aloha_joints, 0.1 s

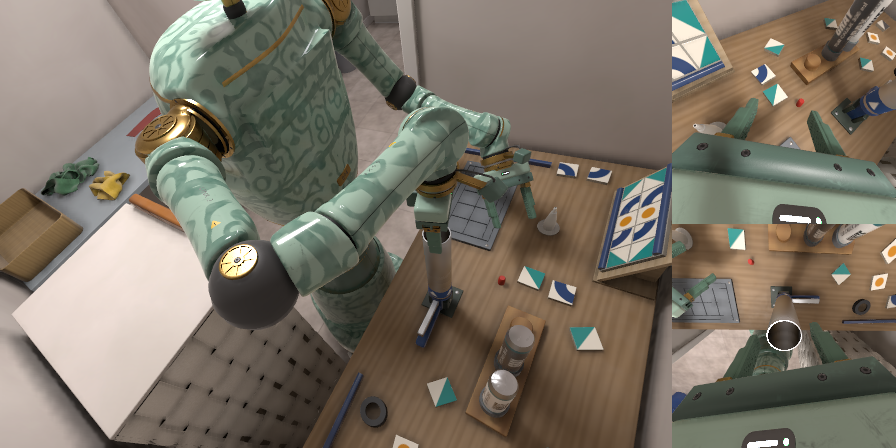R joints 94 33 -95 110 -124 103 35, 418 -112 327, 2 0 -100, 18 -98 1, 70. L joints 22 19 -29 87 66 -59 162, 521 89 139, 46 -60 -65, -79 -62 1, 70. Torso joints 418. Base. Camera 546 -448 843, -48 43 -77, 85 46 -27
[0.377, 0.334, -0.508, 1.522, 1.152, -1.036, 2.835, 0.63, 1.647, 0.569, -1.658, 1.917, -2.169, 1.798, 0.607, 0.63, 0.418, 0.000, 0.000, 0.000]

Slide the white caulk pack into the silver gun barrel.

[0.377, 0.333, -0.509, 1.523, 1.150, -1.037, 2.836, 0.63, 1.681, 0.652, -1.654, 1.950, -2.197, 1.753, 0.530, 0.63, 0.418, 0.000, 0.000, 0.000]
